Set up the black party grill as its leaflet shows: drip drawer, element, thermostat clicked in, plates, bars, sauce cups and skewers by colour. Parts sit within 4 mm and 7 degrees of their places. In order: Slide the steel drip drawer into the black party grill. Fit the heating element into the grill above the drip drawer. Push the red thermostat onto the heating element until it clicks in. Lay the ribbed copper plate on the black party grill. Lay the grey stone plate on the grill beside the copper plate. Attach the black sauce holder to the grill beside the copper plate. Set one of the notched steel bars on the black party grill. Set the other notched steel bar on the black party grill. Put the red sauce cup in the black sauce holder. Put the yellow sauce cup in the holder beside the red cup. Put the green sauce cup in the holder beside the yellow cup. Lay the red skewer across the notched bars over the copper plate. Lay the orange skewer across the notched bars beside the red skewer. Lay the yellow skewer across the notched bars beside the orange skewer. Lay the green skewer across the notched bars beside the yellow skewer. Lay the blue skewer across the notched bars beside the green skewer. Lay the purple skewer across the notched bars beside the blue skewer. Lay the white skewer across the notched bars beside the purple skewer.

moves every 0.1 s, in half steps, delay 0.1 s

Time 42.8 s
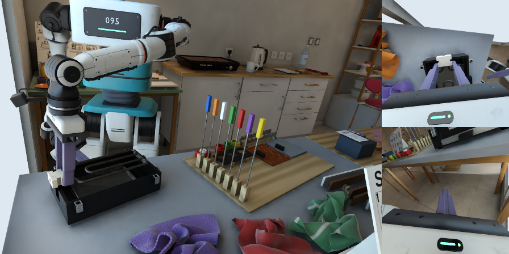C522 R425642454584539462447543427000e353580544 L432599380495600495435500576043e479518443

hold
hold
hold
L499504502503500499500
L499508502
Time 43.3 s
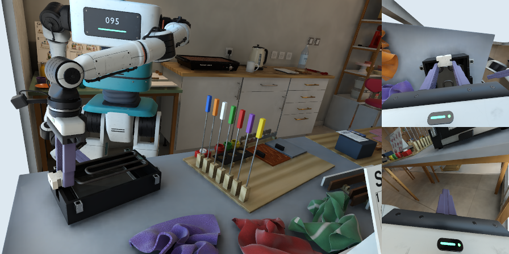C522 R425642454584539462447543427000e353580544 L432599380495600496435500576043e478518443

L499510502501500498500
L502508501
L502510501
L500510500
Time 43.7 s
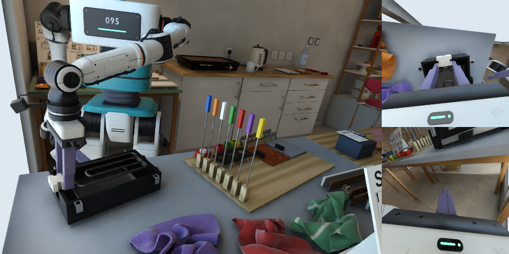C522 R425642454584539462447543427000e353580544 L432601380495600496435500576043e477519444

L500510500
L500510500
L502510501
L502510501
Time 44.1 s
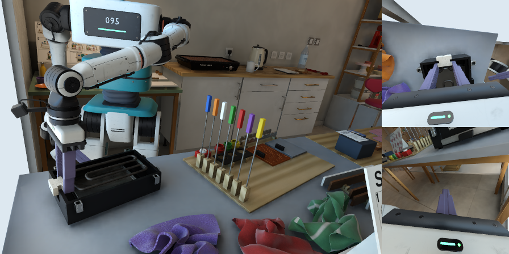C522 R425642454584539462447543427000e353580544 L432604380495600496435500576043e476521444

L502510501
L500510500
L500510500
L500510500
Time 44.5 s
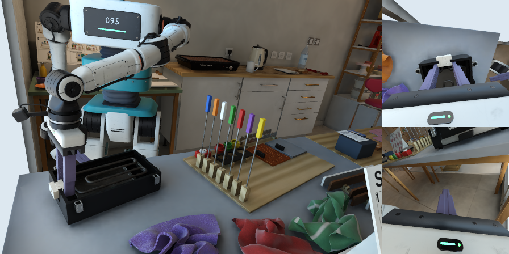C522 R425642454584539462447543427000e353580544 L432607380495600496435500576043e475523444

L500510500
L502510501
L502510501
L500508500
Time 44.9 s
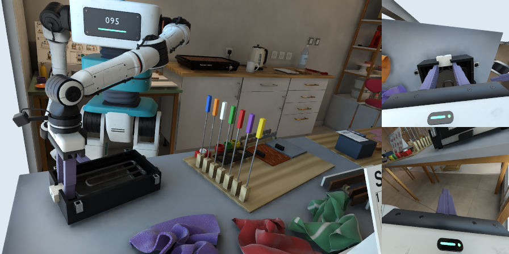C522 R425642454584539462447543427000e353580544 L432609380495600496435500576043e474524445

L500508500
L502510501500500500513
L502508501
hold
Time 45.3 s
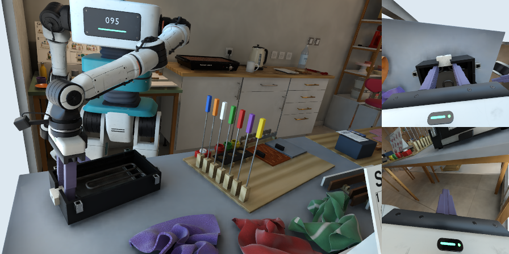C522 R425642454584539462447543427000e353580544 L432611380495600496435500576043e473525445

hold
hold
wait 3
L499478502
L502454504
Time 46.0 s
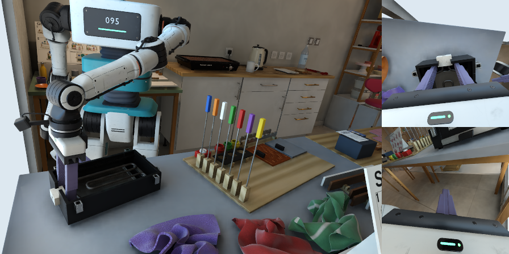C522 R425642454584539462447543427000e353580544 L432611380495600496435500576056e474524445

L515442518503504502500
L528440540509508505500
L544442559511508509500
L553446571512510512497e621462504
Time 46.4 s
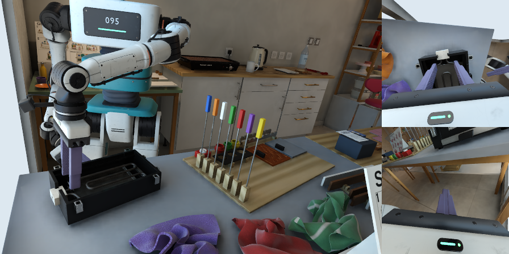C522 R425642454584539462447543427000e353580544 L435600385494600498437497578056e486518443

L558452579512510512500e618464516
L559456581512508512500
L560458580512508512500
L562462581510508511500
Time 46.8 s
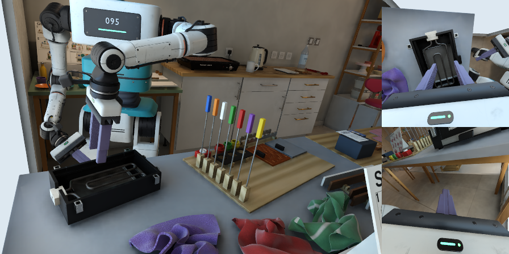C522 R425642454584539462447543427000e352580544 L449587403484598507444485582053e519509448

L562462581507506511500
L563464579504504509500
L563466579501504510500
L561466578499502509500
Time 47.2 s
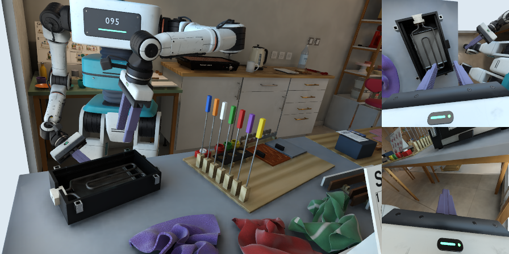C522 R425642454584539462447543427000e352580544 L461580419478597510448480583053e535507458

L564468577497500510500
L565470575495500509500
L568474573492498509500
L569478571490498508500
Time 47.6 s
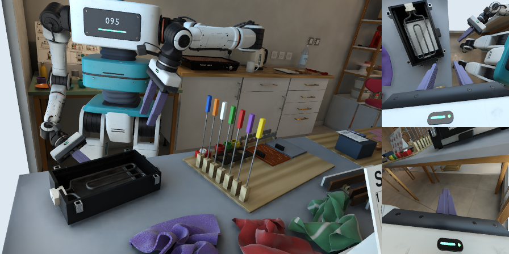C522 R425642454584539462447543427000e353580544 L476572438470595505450480584053e558507485

L573486569489496507500
L578496565488496509500
L582510558486494508500
L584524550484492507500
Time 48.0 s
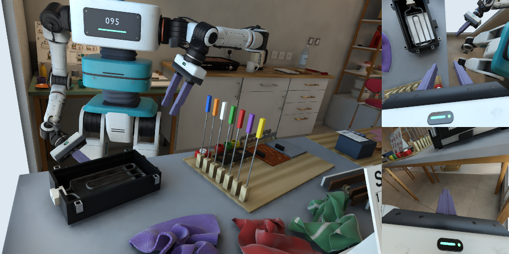C522 R425642454584539462447543427000e353580544 L491570451464593496449484585053e565509509

L583544537484492504500e483516646
L579560524484492504500e475514617
L576570510485492502500e475510585
L568578503487492502500
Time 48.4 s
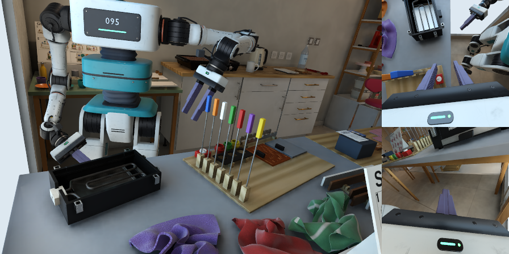C522 R425642454584539462447543427000e352580544 L509579459460590481444493583053e563513542

L555584498490494501500
L545582494491494499500
L531566495494496499500
L515544498
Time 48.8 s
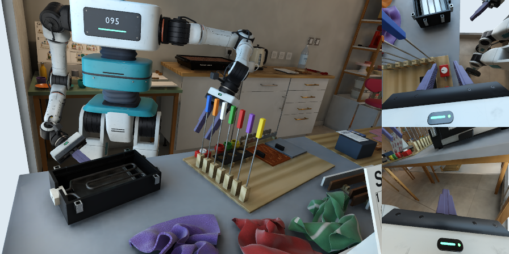C522 R425642454584539462447543427000e353580544 L522599459460587471440499580053e561512547

L505522499
hold
hold
hold
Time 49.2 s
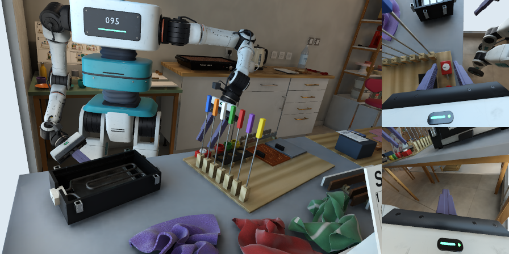C522 R425642454584539462447543427000e353580544 L523603459460587470440500580053e562512546

hold
L498518499499498502500
L497536498e505506484
L499542497
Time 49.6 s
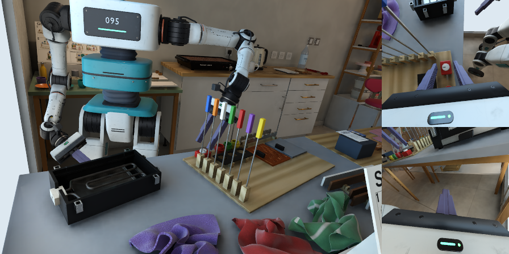C522 R425642454584539462447543427000e353580544 L523606459460587470439500579053e562512545

L501538498
L499536502e509492468
L500530500e509488468
L502518501
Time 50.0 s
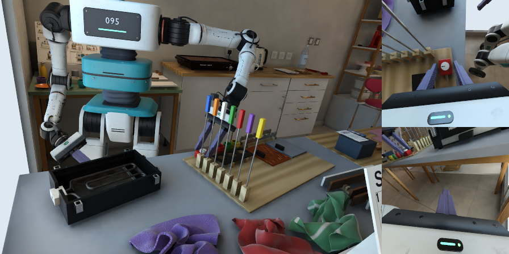C522 R425642454584539462447543427000e353580544 L523615458460586470439500579053e564512537

hold
hold
L500500500500500500460
L500500500500500500460
L500500500500500500460
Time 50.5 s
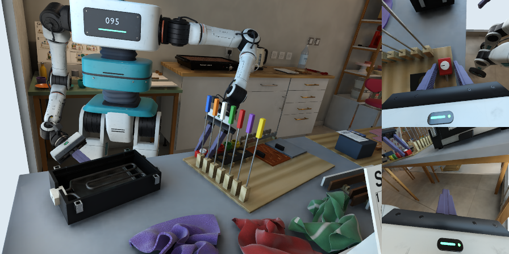C522 R425642454584539462447543427000e353580544 L523616458460586469439500579053e564511537

hold
L500500500500500500461
hold
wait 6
R505478491499498502500 L497476501
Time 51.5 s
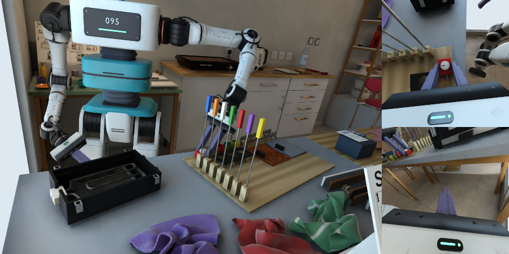C522 R425642454584539462447543427000e353580544 L523616458460586469439500579039e564511537

R512454479495494504500 L493450500
R515430471491490507500 L480426502502502504500
R518414466490488508500e480504474 L467410504505502508500
R521406461490486513500e485508463 L460404502507502509500
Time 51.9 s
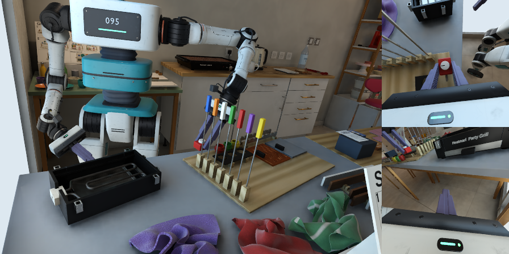C522 R428627448584541465450536421000e348581541 L519600459458586471440497580039e562510545

R523406458488486516500e491514448 L452404499508504510500
R524412451487488518500e503518437 L446408493510504511500
R530418446487490518500e518522422 L443412487508504510500
R538426436486494520500e533520413 L440416476508506510500
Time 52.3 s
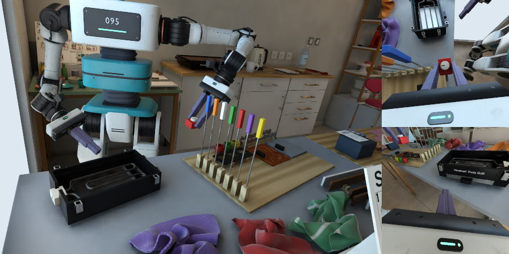C522 R434608437581550469454521414000e349585527 L508579458452585478442488581039e562511543

R541434431485498521500e545516408 L437424465509506508500
R544442426483502520500 L436440448509504505500
R544452429484504516500 L434456435507504504500
R536474442488504509500 L439476422504502500500
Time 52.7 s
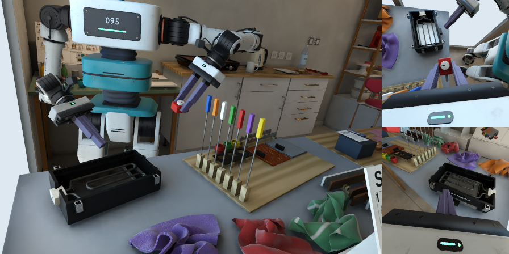C522 R442596424574557463452505413000e357587511 L495567449448584485446481582039e566511529

R526492460494502503500 L441494414503502499500
R512500479 L444506411499502497500
R503500495 L448516411498500496500e469492391
L451524410498498496500e462490399
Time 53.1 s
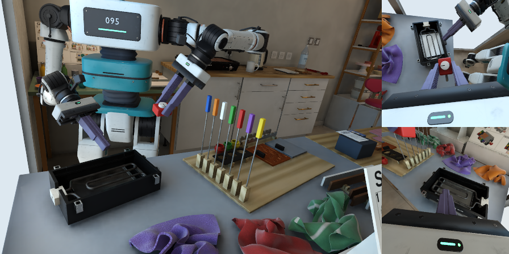C522 R447594416571557460451500413000e363586502 L482566430449585489447480582039e564509500

L451528410496498495500e458498406
R500500500 L448532411494498494500
R500498500499500502500 L447534413494496494500
R500500500 L447536413493496496500
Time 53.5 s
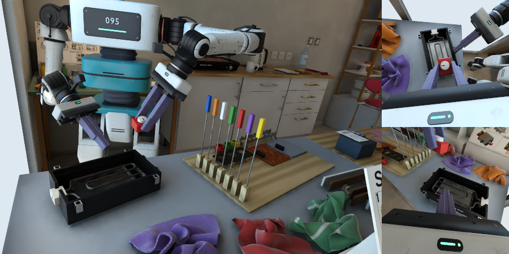C522 R447594416571557459450500413000e363586502 L470572411453587487445483582039e554509478

R500500500500500500500 L446536415493496496500
L445536416491496495500
R500500500 L444538418490494497500
L441538419490494497500
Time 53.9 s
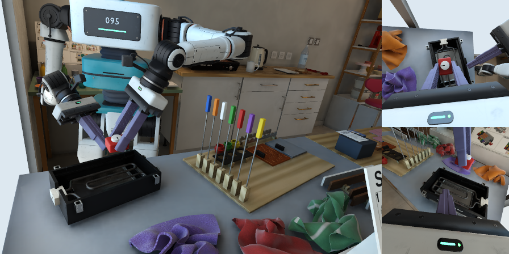C522 R447594416571557459450500413000e363586502 L456581390456588481442488581039e535513458

L440540420490494497500e419512448
L440540420489492496500e417514456
L440538420489492496500
L440536425489494498500
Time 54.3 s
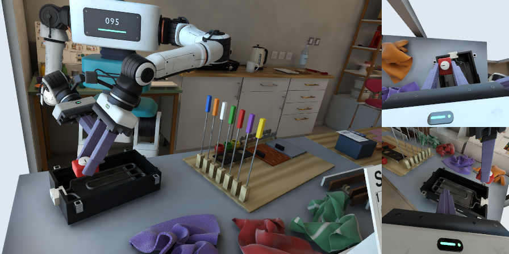C522 R447593416571557459450500413000e363587502 L443588375459588475438494579039e521515450

L446536431489494498500
L460530446490494497500
L475522464
L491512481496498500500
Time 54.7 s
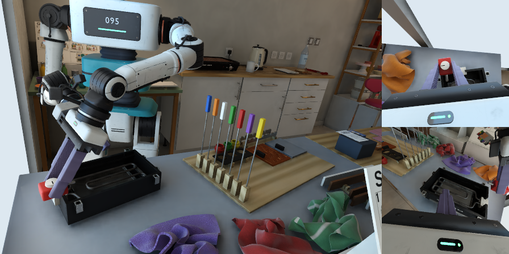C522 R447594416571557459450500413000e363586502 L431595361462587468435499576039e498522444

hold
hold
hold
hold
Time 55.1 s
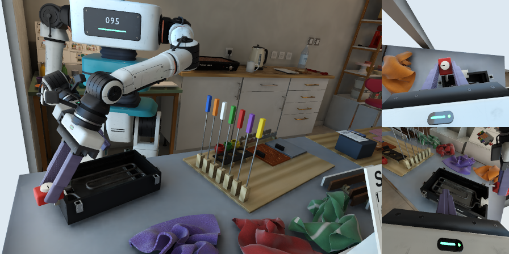C522 R447594416571557459450500413000e363586502 L431596360462586467435500576039e498522444

hold
L485506502
L464512506
L445522511500502500500
L436530513
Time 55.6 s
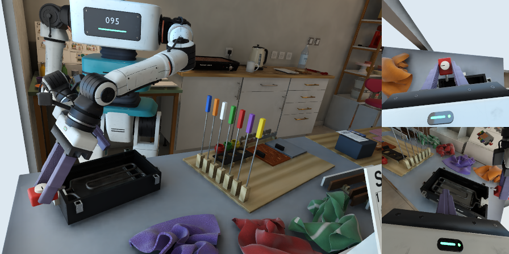C522 R447594416571557459450500413000e363586502 L424599362461586468435500576039e492524444

L443544518
L458552517
L477544512498498499500
L489532507
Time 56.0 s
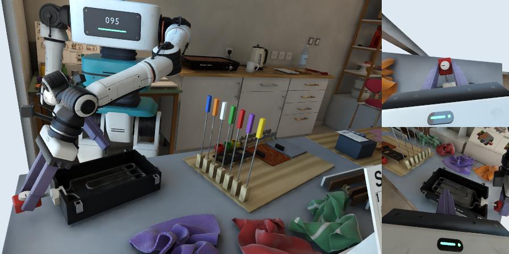C522 R447594416571557459450500413000e363586502 L414609365462586467435500576039e484529445

L495516504
L500506500
hold
hold
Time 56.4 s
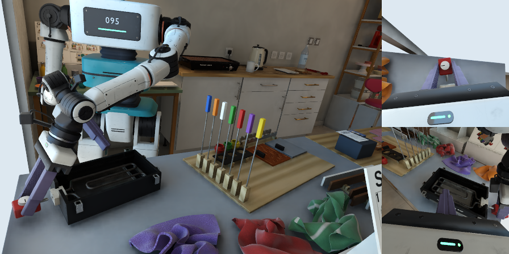C522 R447594416571557459450500413000e363586502 L414611365462586467435501576039e483531445

hold
R500504500 L503498502
R500508500 L509498505502500501500
R499510502 L510500506
R499512502 L508500507
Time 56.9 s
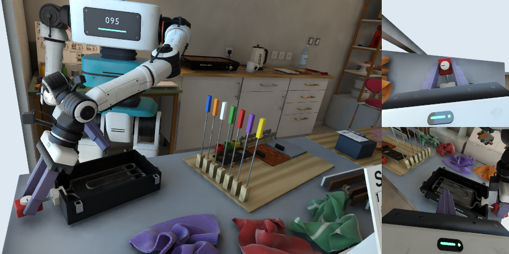C522 R447595416571557459450500413000e363586502 L415611366462586467435500576039e484530445

R497512501 L508498507
R498510499 L509498508
R500510500 L508500507
R499508502 L508500507
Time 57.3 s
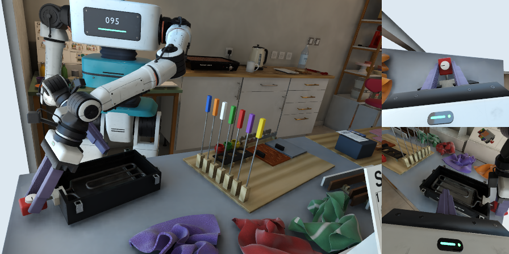C522 R447597416571557459450500413000e363586503 L417611368462586468435500576039e488530445

R499504502 L504500505
R500502500
hold
hold
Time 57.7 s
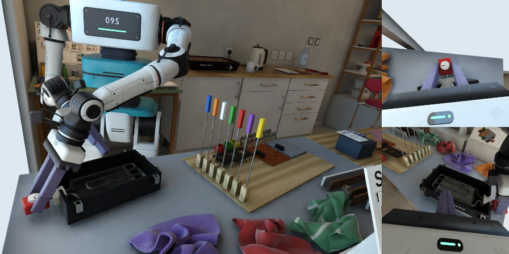C522 R447598416571557459450500413000e362587504 L418611368462586468435500576039e490529445

R500508500
R500516500
R500520500e504504509
R500520500
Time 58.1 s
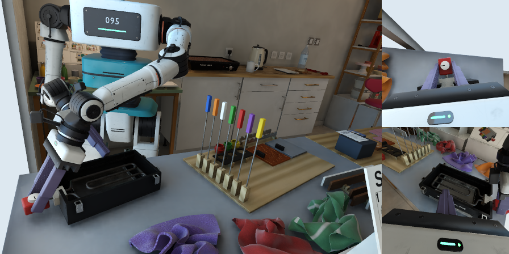C522 R447600416572556459450499413000e362587505 L417611368462586468435500576039e490530445

R499528502 L505500503
R496536502503500502500 L510500506
L514502508
R494538506 L511502509
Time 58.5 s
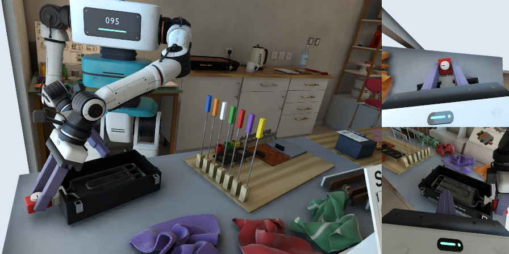C522 R447600416573553457450499413000e362587506 L419611370462586467435500576039e493529445

L510502506
L514504508
L516504512504500498500
L520506514
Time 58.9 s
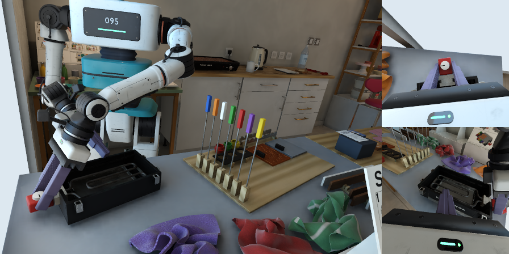C522 R447600415573553457450499413000e362587506 L419610370460585466435500576039e495529445

L524506519
L526506520
R498538508 L524506519
hold
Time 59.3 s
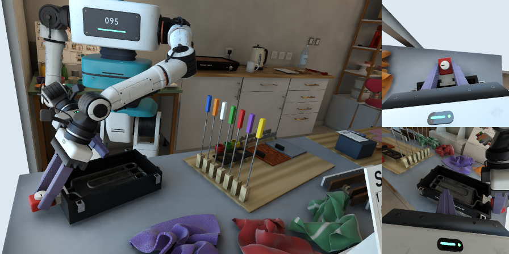C522 R447600415573553457450499413000e362587506 L420610371460585466435500576039e497529445

hold
hold
L513506510
L507504504
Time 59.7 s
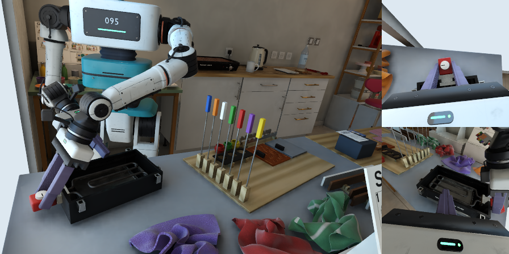C522 R447600415573553457450499413000e362587506 L420610371460585466435500576039e497529445

L503504499
L498502496
hold
R494538506 L496500495
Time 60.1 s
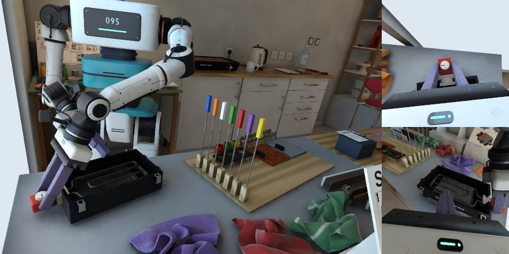C522 R447600416573553457450499413000e362587506 L420611371462586468435500576039e495529445

hold
hold
R495520504 L498500499500500500513
R497504505 L502498501
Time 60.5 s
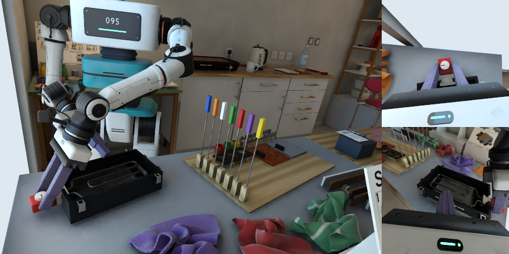C522 R447600416573554458450500413000e362587506 L420611371462587468435500576039e495529445

R499488502 L503500502
R500476500
R502480501 L502500501
hold
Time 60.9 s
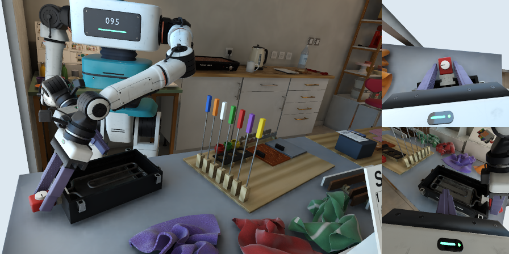C522 R446596416571557459450500413000e362587504 L421611371462587468435500576052e496529445

R500500500
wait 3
R493490512 L500480500
R486484527504500498500 L502458501500502500500
R474502545509498493500e476502541 L509444508500504500500
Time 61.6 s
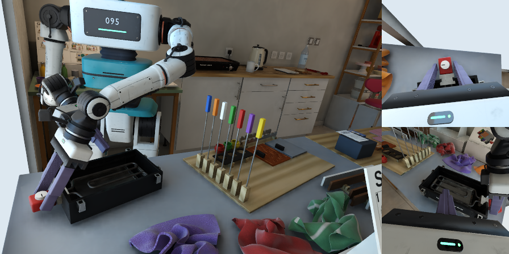C522 R445595418572557459450501413000e361587505 L421607371462587468435500576052e497526444

R462528561512496488500e460500564 L518442520500508500500
R459544566515496483500e450494577 L539444537500514500500
R460554567516498481500 L556448554503522499500
R465562563514502480500 L567454563503526499500
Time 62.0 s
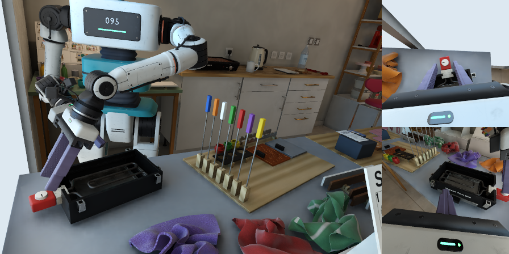C522 R437601431578553467453514413000e351586521 L427595377459587471442500581052e512518446

R469568556514504480540 L571460568501526498500e592474536
R473574549513508482540e482482566 L571464572501528498500e588474540
R476580544512510484540e495490560 L571466572501528498478
R479582539511512486540 L572472575501528498500
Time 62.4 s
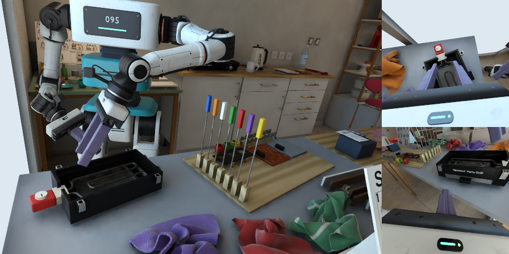C522 R431617444584545468452530417000e347582536 L443586392456587479459501591052e532513455

R482582534509512489540 L571470577499528497500
R483582532510512492527 L570474578500528496500
R485574529509510493500 L569476580499528495500
R488556523506508494500 L568478582496528495500
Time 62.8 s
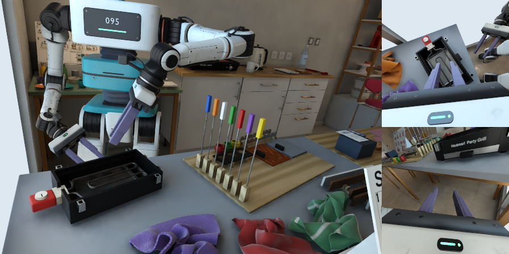C522 R427633450584540464449539424050e348580542 L456580407454588486476503597030e544511465

R493536517 L568480582496528495500
R495520509502502501500 L568482582497528494500
L568486582496528491500
L569490583494528490500
